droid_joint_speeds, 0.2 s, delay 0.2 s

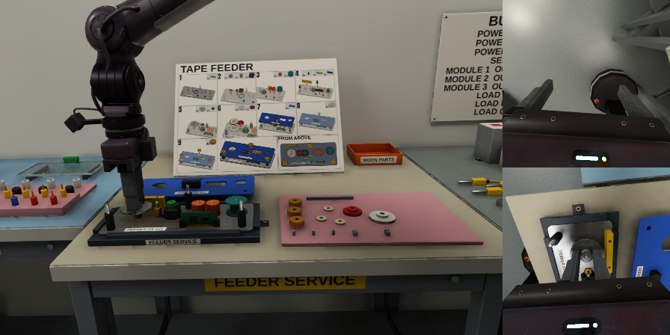R joints 63 0 -92 33 -66 -12 81, 556 -49 49, 0 0 -100, 64 -77 0, 21. L joints 73 58 -94 85 -71 -7 115, 486 356 158, 0 0 -100, 0 -100 0, 110. Torso joints 945. Base. Camera -14 278 307, 63 -71 -31, -76 -65 -4

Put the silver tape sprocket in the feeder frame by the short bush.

[0.00, -0.03, -0.01, -0.06, 0.01, 0.02, -0.03, 1.00, 0.00, -0.01, 0.00, -0.01, 0.00, 0.00, 0.00, 0.00, 0.000, 0.000, 0.000, 0.00]
